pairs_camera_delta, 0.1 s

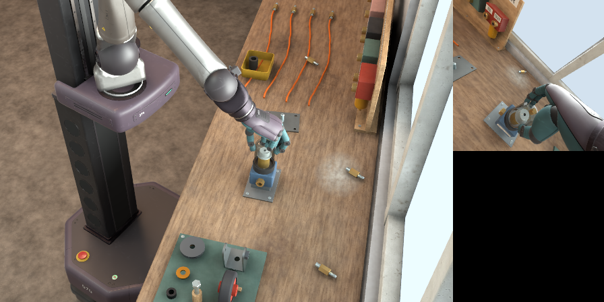R 98 -10 1480, -1 70 71, 100 5 -3, 44, tips 14 16 124, 24 75 125, 7 75 125, -9 41 57, -21 40 52. Base. Camera 1179, 1 -70 -71

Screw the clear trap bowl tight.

position x=-1 y=-1 z=+0 rotation rx=-0.6 ry=+14.0 rz=+14.3 grip=-15 thumb thumb_x=+4 thumb_y=+36 thumb_z=-11 index index_x=-2 index_y=-19 index_z=-4 middle middle_x=-1 middle_y=-19 middle_z=-6 ring ring_x=-1 ring_y=+1 ring_z=-1 little little_x=+0 little_y=+1 little_z=-1 | base forward=+0 left=+0 turn_left=+0.0
